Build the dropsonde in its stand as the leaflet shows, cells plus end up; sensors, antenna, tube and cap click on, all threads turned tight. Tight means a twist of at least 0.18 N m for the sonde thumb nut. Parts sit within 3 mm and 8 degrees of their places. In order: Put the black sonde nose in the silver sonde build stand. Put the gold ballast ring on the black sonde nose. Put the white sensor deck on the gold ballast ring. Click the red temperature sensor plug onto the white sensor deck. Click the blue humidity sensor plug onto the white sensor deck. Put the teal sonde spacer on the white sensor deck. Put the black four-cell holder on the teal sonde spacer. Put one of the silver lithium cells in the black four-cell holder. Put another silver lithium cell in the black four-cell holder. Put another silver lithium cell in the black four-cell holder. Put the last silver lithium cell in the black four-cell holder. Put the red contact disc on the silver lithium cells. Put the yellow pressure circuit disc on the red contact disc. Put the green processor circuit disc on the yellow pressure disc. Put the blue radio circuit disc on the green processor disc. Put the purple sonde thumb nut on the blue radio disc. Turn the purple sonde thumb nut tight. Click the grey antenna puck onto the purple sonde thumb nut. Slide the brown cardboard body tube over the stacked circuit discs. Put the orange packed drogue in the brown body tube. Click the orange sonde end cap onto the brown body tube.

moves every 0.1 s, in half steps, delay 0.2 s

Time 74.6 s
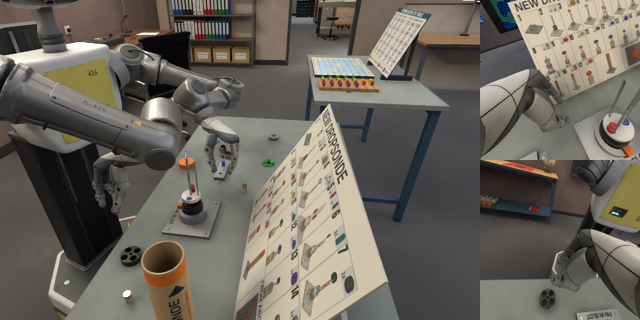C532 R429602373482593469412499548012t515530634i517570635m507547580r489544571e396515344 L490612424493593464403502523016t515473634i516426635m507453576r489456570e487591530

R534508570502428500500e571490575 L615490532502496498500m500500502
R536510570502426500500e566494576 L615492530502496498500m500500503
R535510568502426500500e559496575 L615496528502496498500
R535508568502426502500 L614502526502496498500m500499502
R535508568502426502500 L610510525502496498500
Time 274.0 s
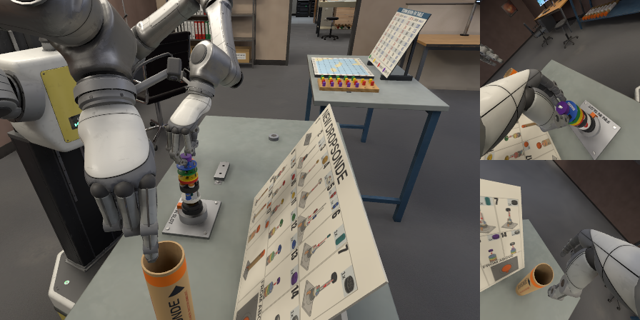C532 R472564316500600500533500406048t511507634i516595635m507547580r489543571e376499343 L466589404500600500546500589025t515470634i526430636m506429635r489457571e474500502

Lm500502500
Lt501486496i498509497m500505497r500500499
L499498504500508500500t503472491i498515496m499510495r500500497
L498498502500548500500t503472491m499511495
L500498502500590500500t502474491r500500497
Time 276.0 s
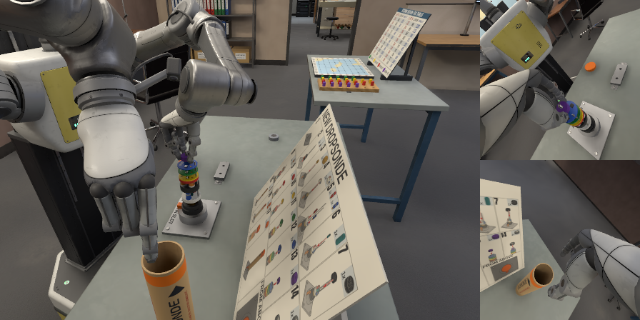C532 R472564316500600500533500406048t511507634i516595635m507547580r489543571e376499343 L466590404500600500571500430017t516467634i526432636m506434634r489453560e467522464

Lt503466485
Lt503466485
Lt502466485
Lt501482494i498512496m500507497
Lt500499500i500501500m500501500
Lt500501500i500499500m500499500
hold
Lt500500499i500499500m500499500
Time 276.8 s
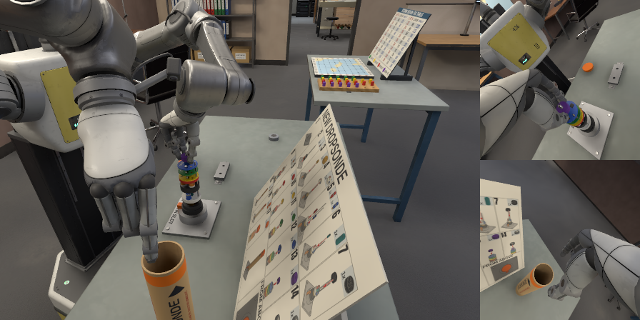C532 R472564316500600500533500406048t511507634i516595635m507547580r489543571e376499343 L466590404500600500570500429020t515469634i526432636m506434635r489453560e467522463

Li500499500m500499500
Lt499504500i500495500m500495500
Lt499506500i500493499m500491500r500502505
Lt499504500i500495499m500492500
Lt500502500i500498499m500496500r500501506
Lm500500501r500501506
Li500501500r500501505
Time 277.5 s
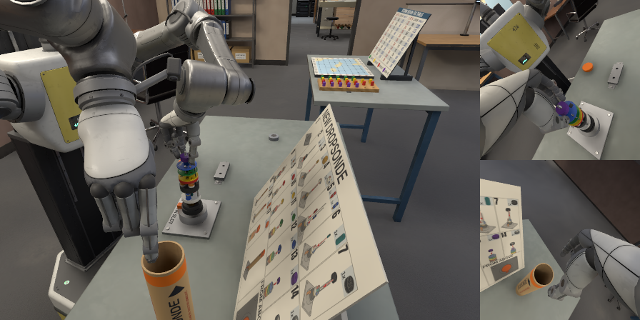C532 R472564316500600500533500406048t511507634i516595635m507547580r489543571e376499343 L466590404500600500570500429034t515474634i526424635m506425635r489455564e467522464

Lr500501504
Lt500499501r500501502
hold
L499498504500480500500t500500501i500499500
L499498504500442500500m500499500
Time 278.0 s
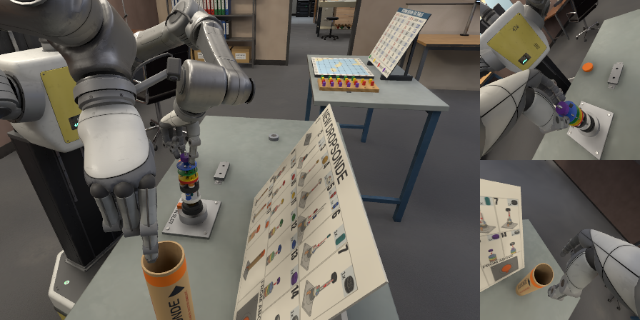C532 R472564316500600500533500406048t511507634i516595635m507547580r489543571e376499343 L466590404500600500570500429033t514474634i526425635m506425636r489456571e467522464

L499498504498416500500e536492554
L501498506498408500500t500500499
L501498504498406500500
L498498502498406500500
L499498504498406500500
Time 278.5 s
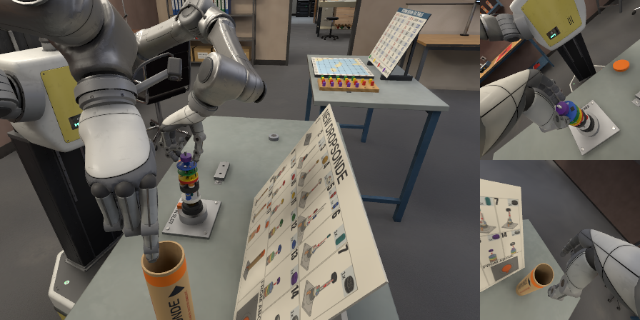C532 R472564316500600500533500406048t511507634i516595635m507547580r489543571e376499343 L466590404501600501599499483034t514474634i526424635m506424636r489457571e473519474

L499498504496408501500e515464579
L499496504496406501500m500502499
L499496504496406501500t500494500i500503500m500504499r500500499
L499496504496428501500t500500501i500501500m500501499r499500500
L501496504498464500500t500496500i500502500m500502500r500500499
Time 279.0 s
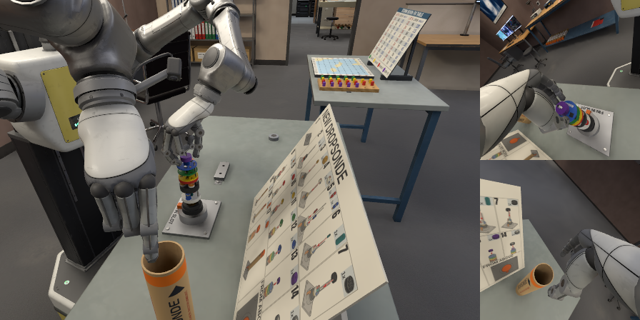C532 R472564316500600500533500406048t511507634i516595635m507547580r489543571e376499343 L466590404501600501576499565034t515474634i526424635m506425635r489457571e478509495

L500498502t500502500i500499500m500499500r500500501
hold
hold
Lt501496500i500504500m500503500
L497500503m500504500
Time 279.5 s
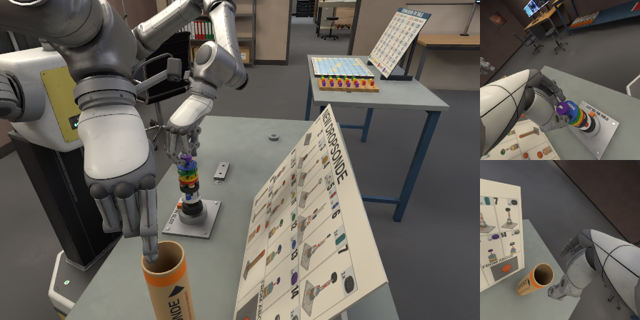C532 R472564316500600501533500406048t511507634i516595635m507547580r489543571e376499343 L466590404500600500558500582031t515473634i526425635m506426635r489457572e476503501

Li500505500m500504500
Lt501496500i500505500m500504500
Lt500501500i500505500m500504500
Li500502500m500504500
Lt501493498i499503499m500502499r500500499
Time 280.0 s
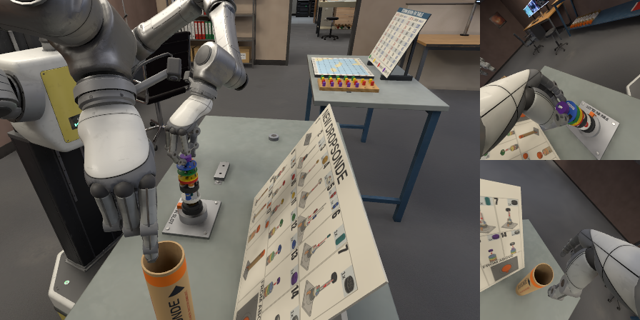C532 R472564316500600500533500406048t511507634i516595635m507547580r489543571e376499343 L466590404500600500558500582022t515469634i526431636m506431635r489457572e476503501

L498498502500504500500t502477493i498509497m500507497r500500497
L499498504500524500500t504465487i498515495m500513494
L498498502500544500500t504463484i497518493m499516492r500500497
L500498502500554500500t504465485i497520493r500500497
L498498502500552500500t503469487i497519493m499514494r500500497
L498498502500532500500t503468486i498521492r500500497
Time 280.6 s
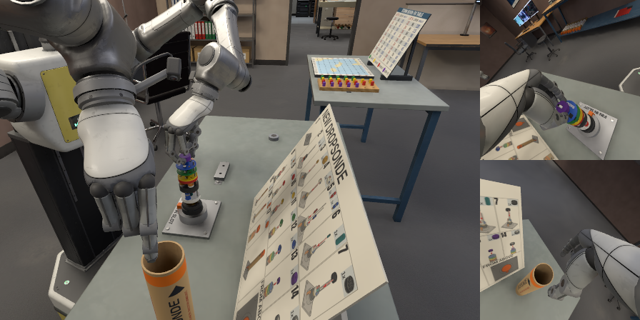C532 R472564316500600500533500406048t511507634i516595635m507547580r489543571e376499343 L466590404500600500571500571017t516466633i526431636m506433634r489457569e478507499

Lt503466485i497522492m501514493r500499497
L499498504500502500500t503466485r500499497
Lt503466485r500499497
Lt503466485i497521492r500499497
L498498502t502474490i498516494m499511495r500499499
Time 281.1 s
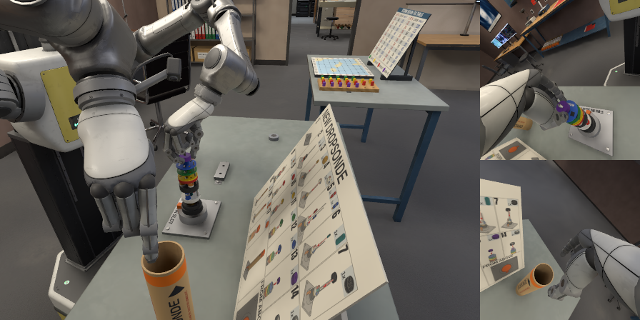C532 R472564316500600500533500406048t511507634i516595635m507547580r489543571e376499343 L466590404500600500586500551017t516466633i526431636m507434634r489456564e479511494

Lt501491498i499506499m500504499r500500501
Lt500501500i499500500m500499500r500501502
Li500499500
hold
Lt500500499i500499500m500499500
Lt500502500i500497500m500497500
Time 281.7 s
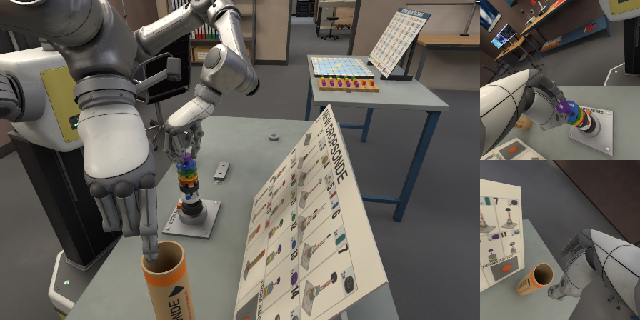C532 R472564316500600500533500406048t511507634i516595635m507547580r489543571e376499343 L466590404500600500586500551021t515468634i526430636m507433635r489456563e479511494

Lt499506500i499493500m500492500r500500502
Li500495499m500492500r500501505
Li500498499m500496500r500501506
Lm500499501r500500505
Li500501500r500500503
hold
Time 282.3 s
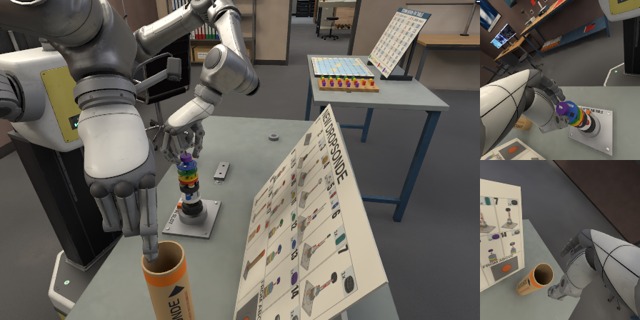C532 R472564316500600500533500406048t511507634i516595635m507547580r489543571e376499343 L466590404500600500586500551034t515474634i525424635m507424635r489457568e479511494

Lt500499501r500500501
hold
Lm500502499
Lt501496500i500504501m500506500
Lt501494500i500504500
Lt501494500i500505500m500505500
Lt501495500i500506500m500505500
Lt500499500m500505500
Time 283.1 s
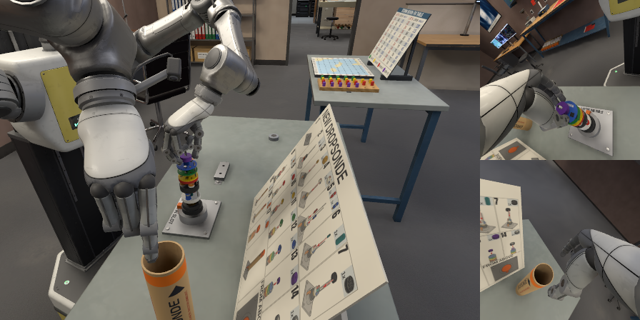C532 R472564316500600500533500406048t511507634i516595635m507547580r489543571e376499343 L466590404500600500586500551026t515471635i525428636m507429635r489457571e479511494

Lt500497499i500501499m500501499
Lt502483495i499506498m499506497r500500499
L499498504500504498500t504468488i498512495m499512494r500500497
L498496502500524498500t505461483i497518494m499517492
L498496502500544500500t504464484i497519493r500500497
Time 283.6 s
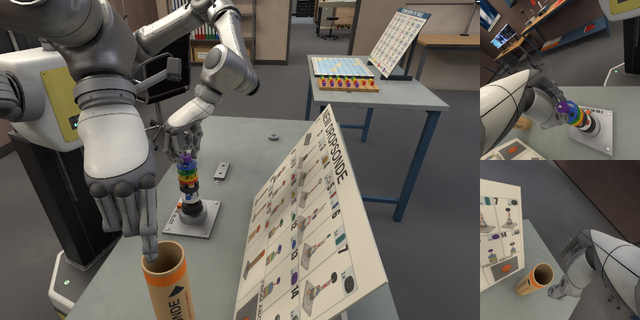C532 R472564316500600500533500406048t511507634i516595635m507547580r489543571e376499343 L466590404500600500586500551019t516467634i526431635m507433635r489457571e479511494

L498498500500554500500t504464484i497520493m499517492r500500497
L498498502500552500500t504465484i498521492r500500497
L497496503502532500500t504465484r500500497
L497496505502512500500t504465484r500499497
Lt504465484r500499497
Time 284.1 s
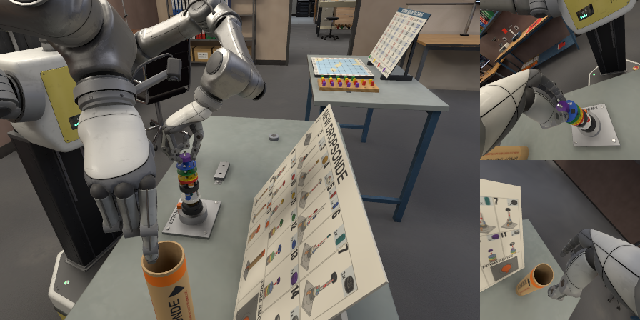C532 R472564316500600500533500406048t511507634i516595635m507547580r489543571e376499343 L466590404500600499599500514017t516465634i526430635m506434635r489456565e478516486

Lt504465484r500499497
Lt504465484r500499498
Lt503465484
Lt503465484r500498499e496500493
Lt503465484
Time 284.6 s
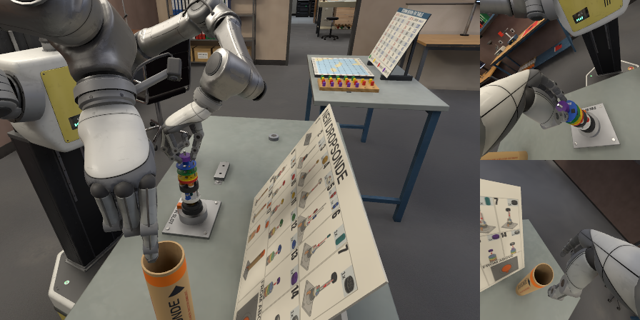C532 R472564316500600500533500406048t511507634i516595635m507547580r489543571e376499343 L466590404500600500599500512017t516465634i527431635m506434635r489455561e477517484

Lt503465484
Lt503465484
Lt503465484
Lt503465484
Lt501481494i497511497m500509497
Lt500501500i500501500m500501500
Li500499500m500499500
hold
Lt500499500i500499500m500499500
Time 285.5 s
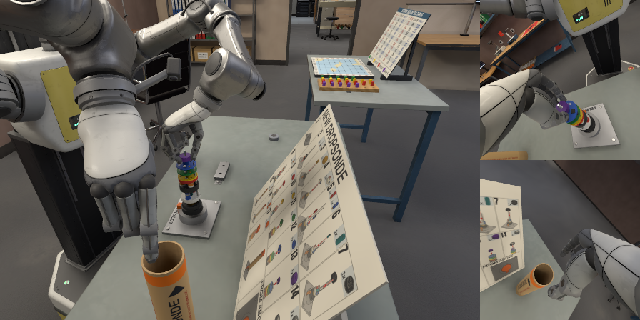C532 R472564316500600500533500406048t511507634i516595635m507547580r489543571e376499343 L466590404500600500599500512020t516467634i527430636m506433635r489453560e477516484

Lt500500499i500499500m500499500
Lt499504499i500495499m500495499
Lt499508499i499494499m500492499r500502505
Li499496500
Lt499503501i499500501m501497501r500501506
L498498502t500500501r500501506
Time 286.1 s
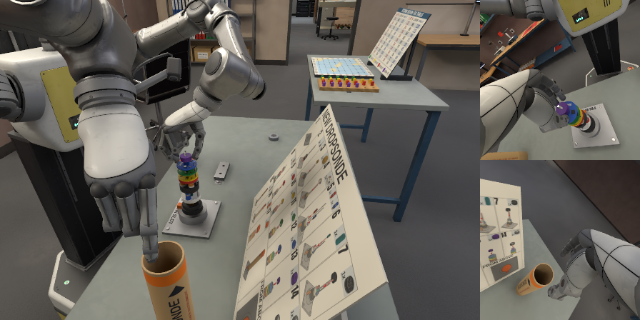C532 R472564316500600500533500406048t511507634i516595635m507547580r489543571e376499343 L466589404500600500599500511033t515473634i526424635m506426635r489455563e477516484

Lr500501505
Lt500499500m500501500r500501504
hold
hold
hold
hold
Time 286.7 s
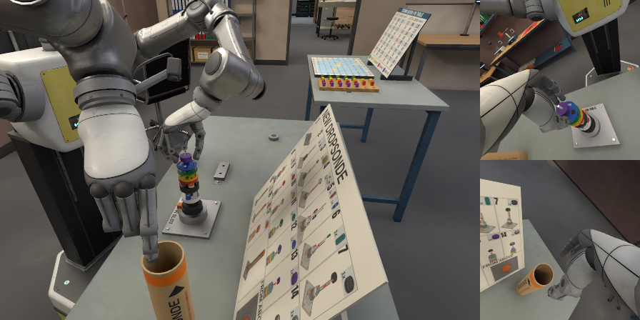C532 R472564316500600500533500406048t511507634i516595635m507547580r489543571e376499343 L466589404500600500599500511034t514475634i526424636m507425635r489456571e477516484

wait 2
L499500504t501496500i500505500m500504500
Lt501495500i500507500m500505500
L498500502t501495500i500507500m500505500
Lt501495500i500507500m500505500
Lt501496500i500502499m500505500
Lt500501500m500505500
Lt501492498i499507498m500503498
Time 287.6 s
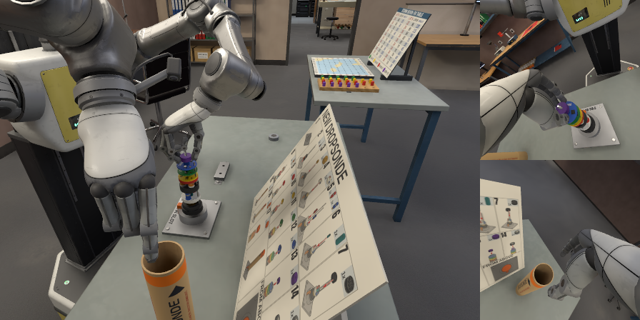C532 R472564316500600500533500406048t511507634i516595635m507547580r489543571e376499343 L466590404500600500599500511022t515470635i526432636m507431636r489456571e477516484

L501500504498504500500t502478493i498514497m499509496r500500497
L501498504498524500500t503469489i497517495m499512494
L498498502500544498500t503471490r500500497
L496498501502552498500t503470489i497517494m500514494r500500497
L496498501502556500500t503467487i496520493m500515493r500500497
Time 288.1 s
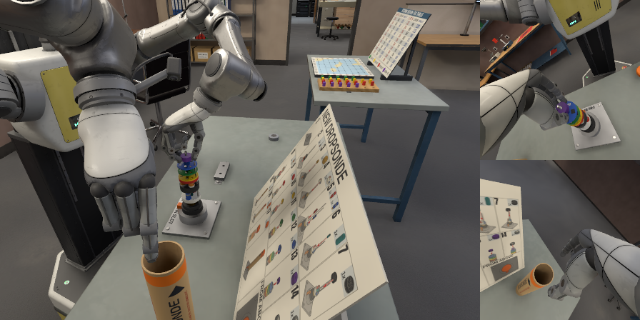C532 R472564316500600500533500406048t511507634i516595635m507547580r489543571e376499343 L466590404500600499600500499017t516467634i526434636m506433635r489456569e477517482

L498498502500556500500t504463484i496521492m500517492r500500497
L498498502500556500500t504462482i496522491m499517491r500499497
L498498502500556498500t504462483r500499497
L497498503502554498500t504463483r500499497e470508455
L497498503502534498500t504464483m501518491r500499497
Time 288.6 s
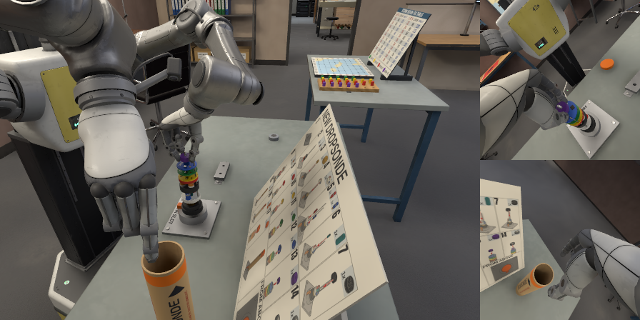C532 R472564316500600500533500406048t511507634i516595635m507547580r489543571e376499343 L466590404500600499587500450016t516466634i528435636m505434635r489456564e472522470

Lt504464483
L499498504500504500500t504464483i493521491r500499499
Lt504464483
Lt504464483
Lt502472489i496517494m500514494
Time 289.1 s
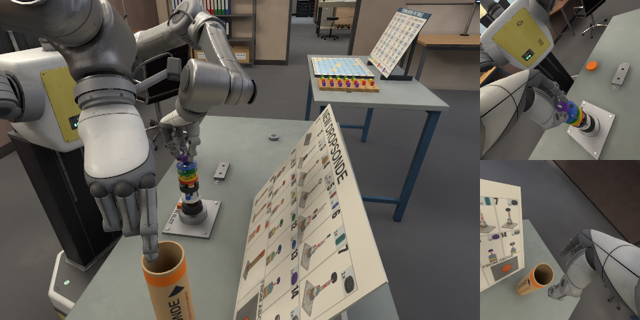C532 R472564316500600500533500406048t511507634i516595635m507547580r489543571e376499343 L466590404500600500575500434016t516466634i528435636m506433635r489454561e468522465

Lt501490497i499506498m500505498
Lt500501500i501500500m500499500
Li500499500
hold
Lt500500499i499499500m500499500
Lt500502500i499497500m500497500
Lt499505500i499492499m500493500r500501503
Lt499508500i498490499m501490500r500501506
